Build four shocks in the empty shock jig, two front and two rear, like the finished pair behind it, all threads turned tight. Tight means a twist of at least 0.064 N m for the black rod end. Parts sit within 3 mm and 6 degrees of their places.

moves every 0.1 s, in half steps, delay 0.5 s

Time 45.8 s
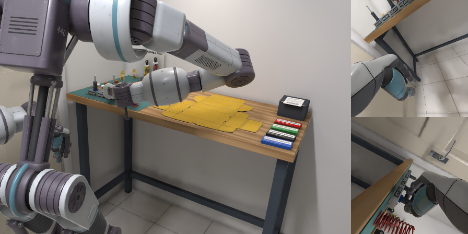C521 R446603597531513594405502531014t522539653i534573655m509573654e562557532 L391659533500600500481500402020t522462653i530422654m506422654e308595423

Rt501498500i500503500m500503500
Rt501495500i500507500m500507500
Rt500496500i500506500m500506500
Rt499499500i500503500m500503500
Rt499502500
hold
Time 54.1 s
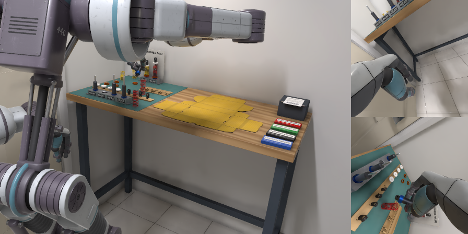C521 R459580628529581550414500551014t520539653i533573655m509575654e567520538 L391659533500600500481500402020t522462653i530422654m506422654e308595423

R422514467535500479500e396542562
R440538475535500479500e404548546
R458562483533500480500e422556530
R478576489532500483500e441556515
R493578494526500485500e458550504
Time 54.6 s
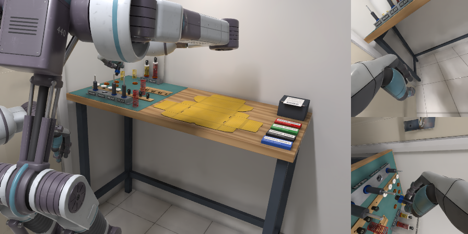C521 R434578618541556572414499550014t520539653i533573655m509575654e547530557 L391659533500600500481500402020t522462653i530422654m506422654e308595423

R499558498519500488500e474536500
R499536498510500494500e485522500
R500518500
R500506500t504518495i498489496m500494497
Rt504517495
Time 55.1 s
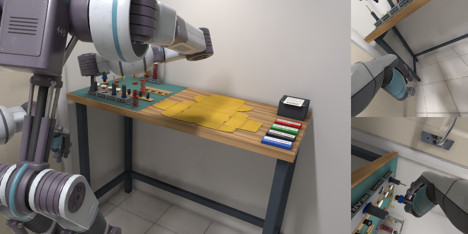C521 R420588613549525584414499550014t521539653i533573655m509575654e525543567 L391659533500600500481500402020t522462653i530422654m506422654e308595423

hold
Rm499494498
hold
hold
R502504499503488501500
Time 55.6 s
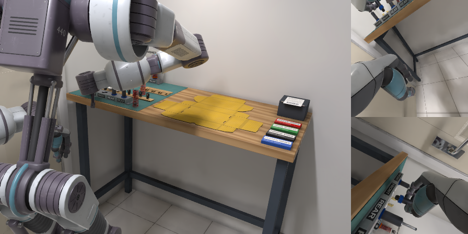C521 R420596613550514586414499550014t521539653i533573655m509575654e521549567 L391659533500600500481500402020t522462653i530422654m506422654e308595423

R503510497504476505500
R507514495503472507500t503518495i498488496
R507514497503474507500t504521494i498487495m500492497e545478484
R504512498502484504500t504523493i498486495
R500512500t504524492i498485494m500491496
